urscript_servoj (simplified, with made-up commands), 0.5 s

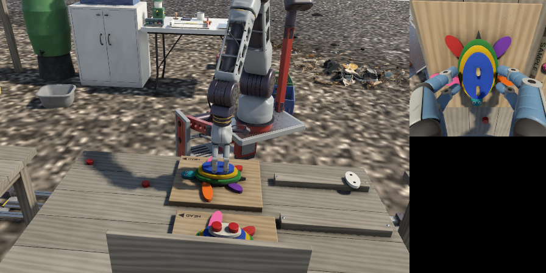R joints 50 18 127 1 35 -21, 575 -324 91, 1 -1 -100, 87 -49 2, 70, tips 18 -43 146, 18 43 146, -18 44 147, -18 -43 146. Torso joints 355. Camera 1435 -826 752, -77 40 -49, 45 89 2
servoj([0.8710, 0.3148, 2.2083, 0.0104, 0.6035, -0.3628])
rq_move(113)
set_thumb([0.018, -0.043, 0.146])
set_index([0.018, 0.043, 0.146])
set_middle([-0.018, 0.044, 0.147])
set_ring([-0.018, -0.043, 0.146])
set_torso([0.355])

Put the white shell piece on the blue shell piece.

servoj([0.5964, 0.0955, 2.4240, 0.0360, 0.3747, -0.5133])
rq_move(136)
set_thumb([0.018, -0.037, 0.147])
set_index([0.018, 0.036, 0.146])
set_middle([-0.018, 0.036, 0.147])
set_ring([-0.018, -0.036, 0.146])
